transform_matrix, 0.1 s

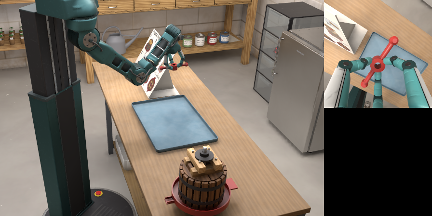R 224 517 262, 7 22 -97, 75 -65 -10, 29, tips 0 -24 151, 20 12 151, -19 11 151. Base. Camera 1106 -1163 1143, -42 75 -52, 86 50 2
matrix: 0.655 0.753 0.067 0.224 0.725 -0.651 0.224 0.517 0.212 -0.098 -0.972 0.262; gripper: 0.029; thumb: 0.000 -0.024 0.151; index: 0.020 0.012 0.151; middle: -0.019 0.011 0.151
base: 0.000 0.000 0.000

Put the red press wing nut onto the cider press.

matrix: 0.750 0.647 0.137 0.268 0.578 -0.742 0.338 0.468 0.321 -0.175 -0.931 0.273; gripper: 0.015; thumb: 0.000 -0.008 0.143; index: 0.002 -0.002 0.140; middle: -0.002 0.000 0.142
